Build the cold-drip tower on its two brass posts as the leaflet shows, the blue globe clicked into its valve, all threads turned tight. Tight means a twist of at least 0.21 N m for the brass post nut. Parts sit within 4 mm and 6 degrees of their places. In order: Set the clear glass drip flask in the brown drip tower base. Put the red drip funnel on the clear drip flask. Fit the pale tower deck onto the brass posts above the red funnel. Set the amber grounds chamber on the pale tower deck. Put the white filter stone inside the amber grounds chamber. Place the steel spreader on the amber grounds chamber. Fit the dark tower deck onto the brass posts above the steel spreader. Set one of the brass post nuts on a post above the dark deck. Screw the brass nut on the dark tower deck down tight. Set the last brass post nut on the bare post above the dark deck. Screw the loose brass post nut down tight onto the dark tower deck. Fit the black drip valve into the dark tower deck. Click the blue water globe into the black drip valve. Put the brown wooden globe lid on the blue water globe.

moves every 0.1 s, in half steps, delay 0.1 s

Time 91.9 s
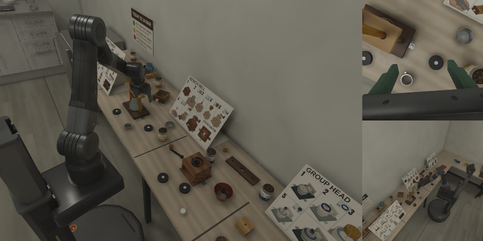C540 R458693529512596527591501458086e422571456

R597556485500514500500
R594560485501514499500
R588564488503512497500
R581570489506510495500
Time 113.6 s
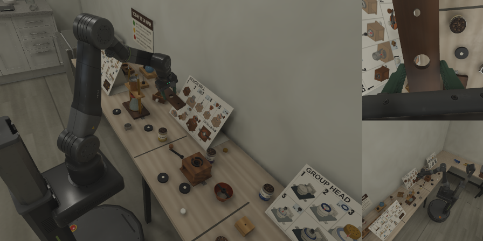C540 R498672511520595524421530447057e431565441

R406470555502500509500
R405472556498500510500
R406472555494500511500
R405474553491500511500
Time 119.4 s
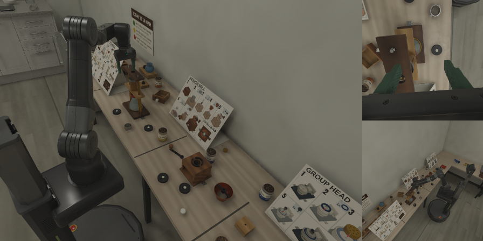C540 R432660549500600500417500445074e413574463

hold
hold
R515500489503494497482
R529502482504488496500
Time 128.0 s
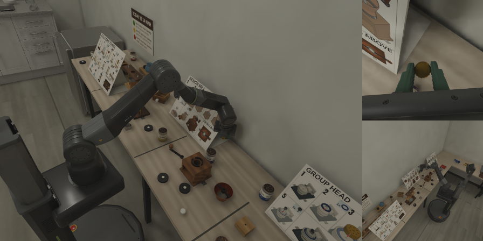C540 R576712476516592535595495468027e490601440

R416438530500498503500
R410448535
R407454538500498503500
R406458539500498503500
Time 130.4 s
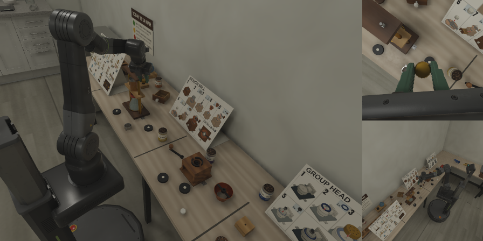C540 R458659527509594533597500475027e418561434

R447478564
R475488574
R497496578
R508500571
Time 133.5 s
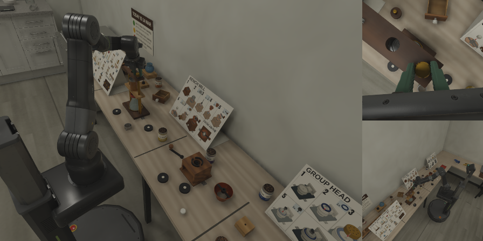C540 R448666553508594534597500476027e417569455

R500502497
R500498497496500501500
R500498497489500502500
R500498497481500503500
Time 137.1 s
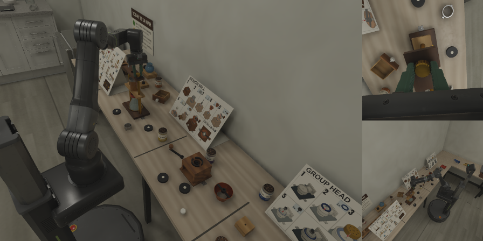C540 R448667553500600500410500456027e420578469

R500500494499524501500
R500500494500504500500
hold
hold
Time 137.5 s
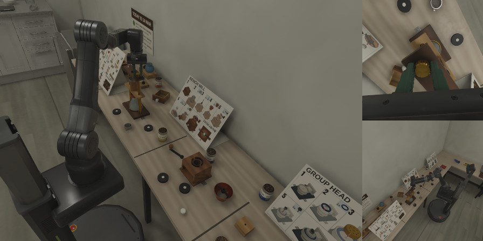C540 R448667553500600500400500495027e420578469

R500500494500500500510
R500500494500500500509
hold
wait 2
R500498497500498500500
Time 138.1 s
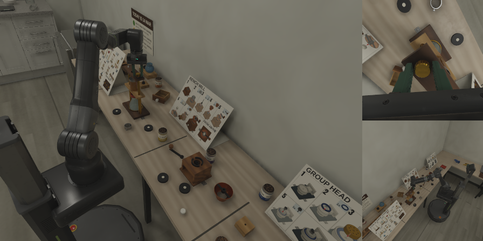C540 R448667552500600500400500495037e420578469

R499498499500492500500
R500498497500456500500
R499498496500416500500
R499498496500396500500
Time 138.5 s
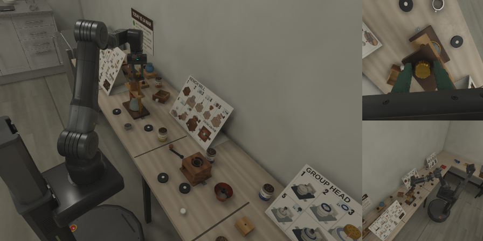C540 R448667552500600500402500482036e420579469

R500498497500394500500
R500498497500394500500
R500498497500394500500
R500498497500394500500
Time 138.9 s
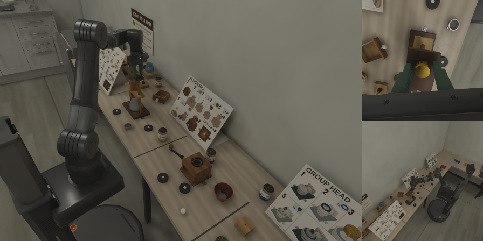C540 R448667552500600499442500419036e420579469

R500498497500394500500
R500498497500392500500
R500498497500392500500
R500498497500394500500
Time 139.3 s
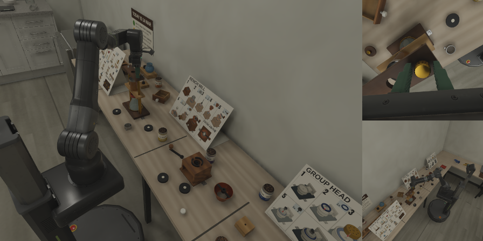C540 R448667552501600500517500401036e420578469

R500498497500394500500
R500498497500394500500
R500498497500394500500
R500498497500394500500
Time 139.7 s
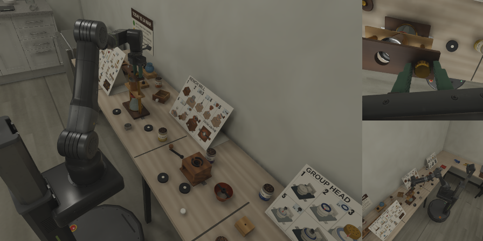C540 R448667552501600500576500435036e420578469

R500498497500394500500
R499498496500392500500
R499498496500392500500
R500498497500394500500
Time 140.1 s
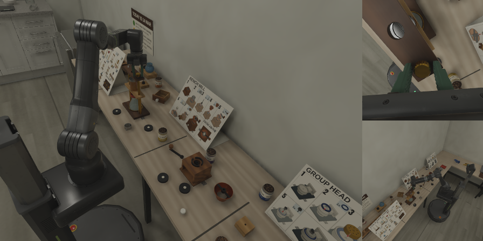C540 R448667552500600500599500517036e420578469

R500498497500394500500
R500498497500394500500
R499498496500394500500
R500498497500394500500
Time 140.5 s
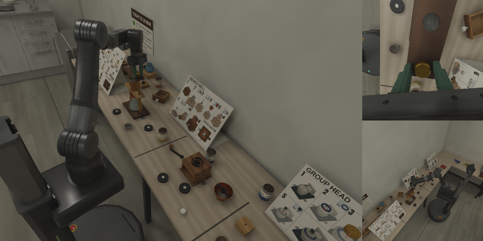C540 R448667552500600500558500582036e420578469

R500498497500392500500
R500498497500392500500
R499498496500394500500
R499498496500394500500
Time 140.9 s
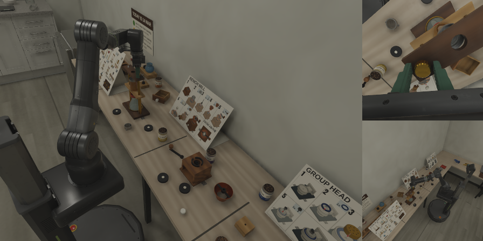C540 R448667552500600500482500598036e420579469

R500498497501394501500
R500498497501394501500
R500498497500400500500
R499498496500436500500
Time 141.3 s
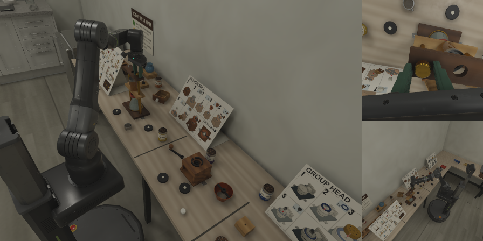C540 R448667552499600500418500558036e420579469

hold
R500498497
R500498497500500500464
R500498497
hold
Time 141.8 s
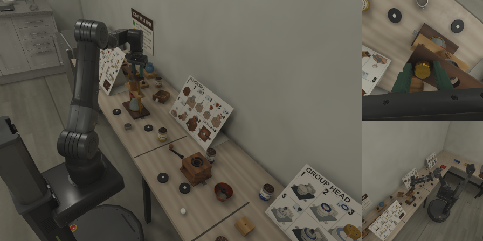C540 R448667552499600499405500532036e420579470

hold
hold
hold
R500498497501508499500
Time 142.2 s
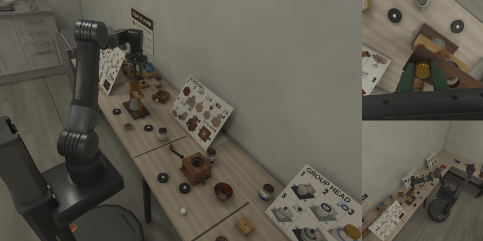C540 R448667552499600499405500532027e420579470

R500498497501544499500
R500498497500582500500
R500498497500602500500
R500498497500606500500
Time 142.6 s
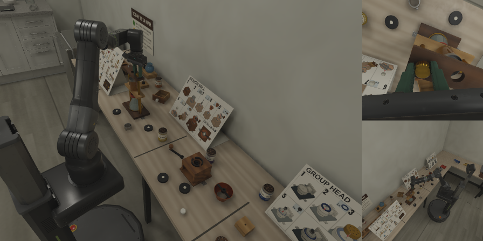C540 R448667552499600500420500560027e420579469

R500498497500608500500
R500498497500608500500
R500498497500606500500
R500498497500606500500
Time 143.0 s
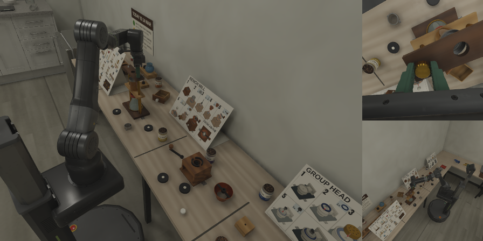C540 R448667552499600500486500599027e420578469

R502498496500606500500
R502498496500606500500
R502498496500608500500
R502498496500608500500
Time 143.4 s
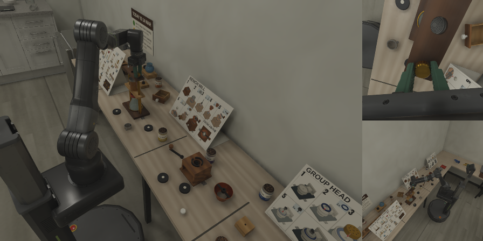C540 R448667553499600501559500580027e420578469

R502498496500606500500
R502498496500606500500
R500498494500606500500
R500498494500608500500
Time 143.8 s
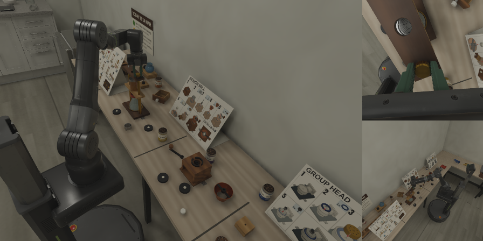C540 R448667553500600501599500515027e420578469

R500498494500608500500
R499498496500606500500
R499498496500606500500
R499498496500606500500
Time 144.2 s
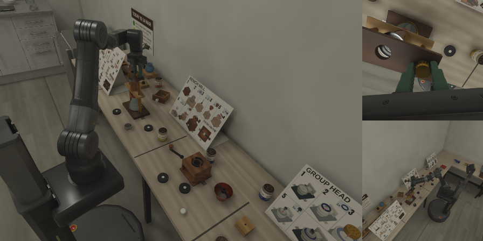C540 R448667553501600501580500440027e420578469

R499498496500608500500
R499498496500608500500
R499498496500606500500
R499498496500606500500
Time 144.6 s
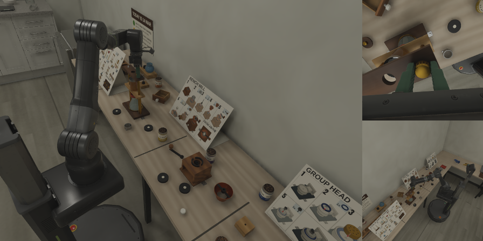C540 R448667553501600500514500401027e419578469

R499498496500606500500
R499498496500606500500
R500498497500608500500
R500498497500608500500
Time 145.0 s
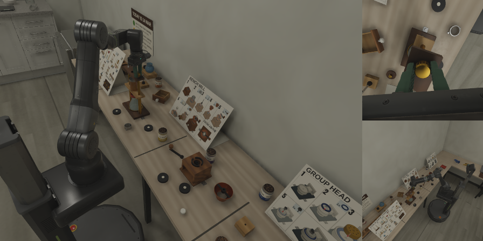C540 R448667552500600499440500420027e420579469

R500498497501606499500
R500498497500598500500
R500498497500564500500
hold
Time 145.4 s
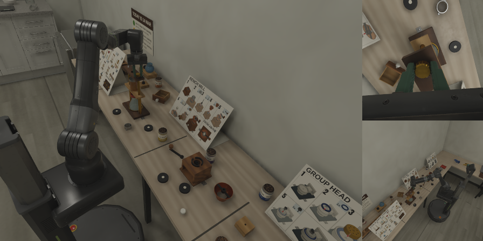C540 R448667552500600499401499484027e420579470

hold
hold
R500498497501500499510
R500498497501500499509
R500498497500500500500
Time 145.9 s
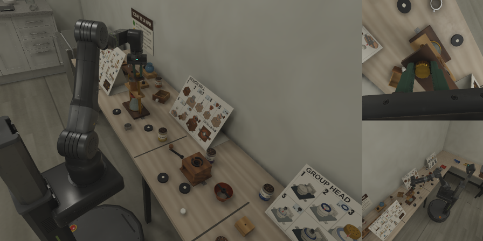C540 R448667552500600499400500494027e420579470

hold
hold
hold
R499498496500476500500
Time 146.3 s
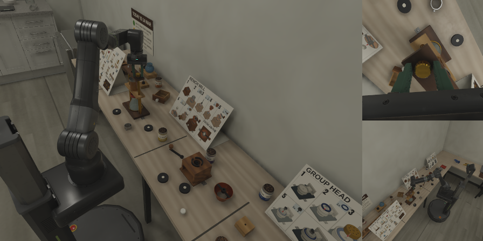C540 R448667552500600499400500495036e420579470

R500498497500434500500
R500498497500406500500
R500498497500396500500
R500498497501394501500
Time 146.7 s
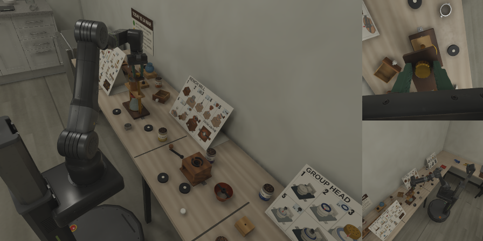C540 R448667552500600499410500456036e420579470

R500498497501392501500
R500498497500394500500
R499498496500394500500
R499498496500394500500
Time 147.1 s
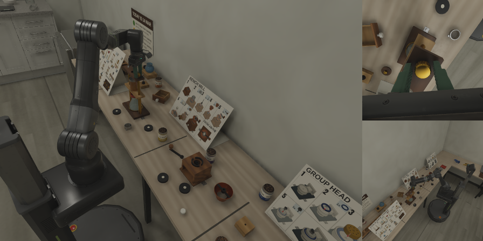C540 R448667552500600499468500405036e420579470

R500498497500394500500
R500498497500392500500
R500498497500392500500
R500498497500394500500
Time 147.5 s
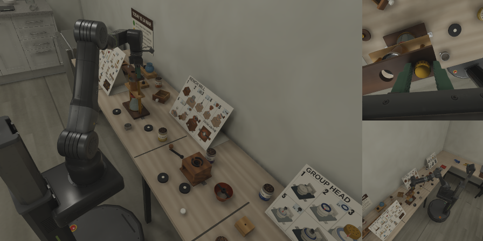C540 R448667552501600500545499411036e420579469

R500498497501394501500
R500498497501394501500
R500496497500394500500
R500498497500394500500
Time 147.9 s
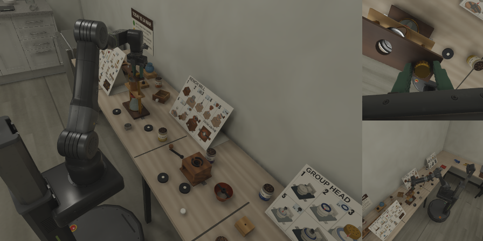C540 R448668552500600500591500459036e420578469

R499498499500394500500
R500498497500394500500
R499498496501392499500
R499498496500392500500
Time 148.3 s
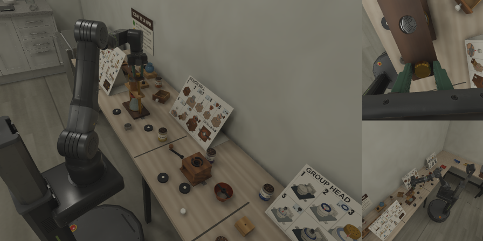C540 R448667553500600500590500544036e420579469

R499498496500394500500
R500498497500394500500
R500498497500394500500
R500498497500394500500
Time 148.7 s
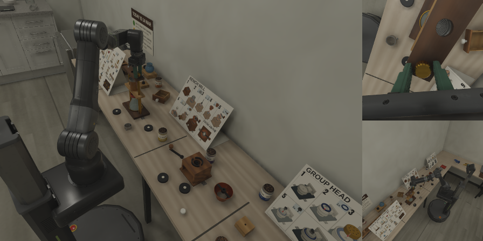C540 R448667552500600500532500595036e420578469

R500498497501394501500
R500498497501394501500
R500498497500394500500
R499498496500392500500
